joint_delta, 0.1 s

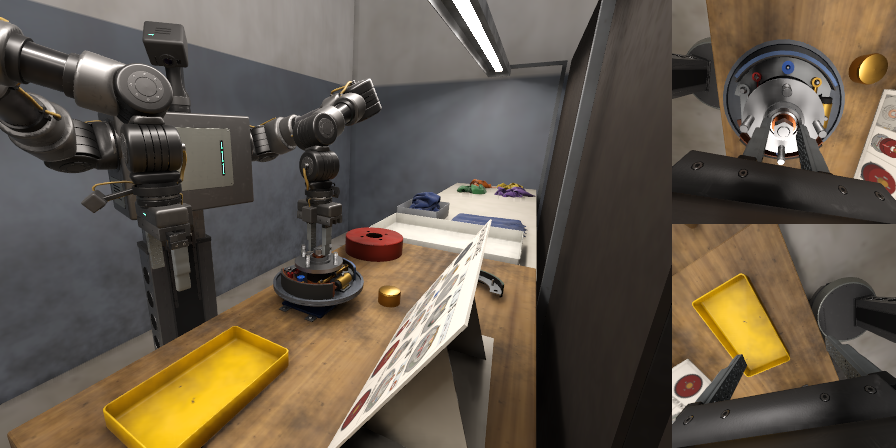R joints 118 29 -115 116 -69 18 85, 477 -206 190, 0 0 -100, -100 0 0, 110. L joints 113 20 -116 114 -66 13 96, 475 150 143, 0 0 -100, 100 8 0, 36. Torso joints 752. Base. Camera 1037 -368 425, -67 69 -27, 71 70 2

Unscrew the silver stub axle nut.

R501501500500500501500500 L518492475503526508216500 T499 B500500500
